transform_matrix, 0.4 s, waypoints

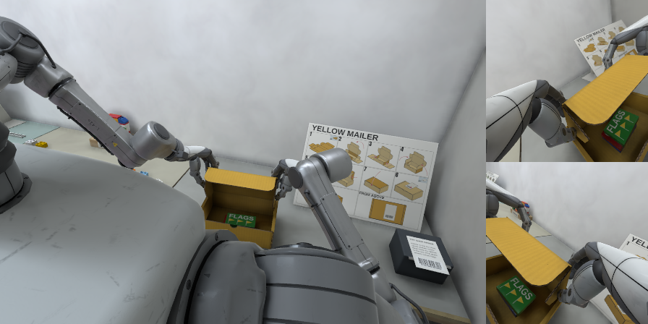R 649 -157 946, 5 32 -94, 89 41 19, 30, tips 15 28 135, 25 75 136, 7 74 135, -11 74 132. L 634 53 945, 9 -31 -95, -94 28 -18, 30, tips 15 -28 134, 25 -75 136, 7 -74 136, -11 -74 131. Base. Camera -45 -214 1437, 84 20 -50, 26 -96 6
right matrix: -0.444 0.894 0.053 0.649 0.855 0.405 0.325 -0.157 0.269 0.189 -0.944 0.946; gripper: 0.030; thumb: 0.015 0.028 0.135; index: 0.025 0.075 0.136; middle: 0.007 0.074 0.135; ring: -0.011 0.074 0.132
left matrix: -0.319 -0.944 0.088 0.634 -0.909 0.278 -0.311 0.053 0.269 -0.179 -0.946 0.945; gripper: 0.030; thumb: 0.015 -0.028 0.134; index: 0.025 -0.075 0.136; middle: 0.007 -0.074 0.136; ring: -0.011 -0.074 0.131
base: 0.000 0.000 0.000

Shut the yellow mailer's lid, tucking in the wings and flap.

right matrix: -0.495 0.828 0.263 0.629 0.851 0.402 0.338 -0.159 0.175 0.391 -0.904 0.910; gripper: 0.028; thumb: 0.015 0.029 0.135; index: 0.025 0.073 0.136; middle: 0.007 0.073 0.135
left matrix: -0.377 -0.876 0.302 0.615 -0.910 0.290 -0.295 0.052 0.171 -0.386 -0.907 0.909; gripper: 0.028; thumb: 0.015 -0.029 0.134; index: 0.025 -0.072 0.135
